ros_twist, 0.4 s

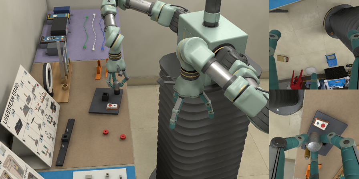R 377 -211 958, 0 0 -100, 84 -54 0, 28, tips 0 -22 145, 18 11 145, -20 12 145. L 304 350 1188, 0 0 -100, 0 -100 0, 142, tips 0 82 147, 71 -41 147, -71 -41 147. Base. Camera 783 1168 1959, -28 -76 -59, -94 35 -1

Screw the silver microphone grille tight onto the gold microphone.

right_twist: {linear: {x: -0.043, y: -0.139, z: 0.032}, angular: {x: 0.01, y: 0.00, z: 0.71}}
right_gripper: {position: 0.013}
right_thumb: {thumb_x: 0.000, thumb_y: 0.000, thumb_z: 0.000}
right_index: {index_x: 0.000, index_y: 0.000, index_z: 0.000}
right_middle: {middle_x: 0.000, middle_y: 0.000, middle_z: 0.000}
left_twist: {linear: {x: 0.000, y: -0.001, z: 0.000}, angular: {x: 0.00, y: 0.00, z: 0.00}}
left_gripper: {position: 0.142}
left_thumb: {thumb_x: 0.000, thumb_y: 0.000, thumb_z: 0.000}
left_index: {index_x: 0.000, index_y: 0.000, index_z: 0.000}
left_middle: {middle_x: 0.000, middle_y: 0.000, middle_z: 0.000}
cmd_vel: {linear: {x: 0.000, y: 0.000}, angular: {z: 0.000}}
